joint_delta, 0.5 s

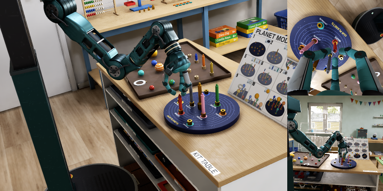R joints 43 38 99 -18 -99 -161, 425 -371 122, 0 0 -100, -32 95 0, 25, tips 0 -21 152, 18 10 152, -18 10 152. Torso joints 602. Base. Camera -9 -1519 755, 22 86 -46, 94 -31 -12

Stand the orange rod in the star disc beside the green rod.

R397531532485436503502t500499500i501500500m499500500 B500500500
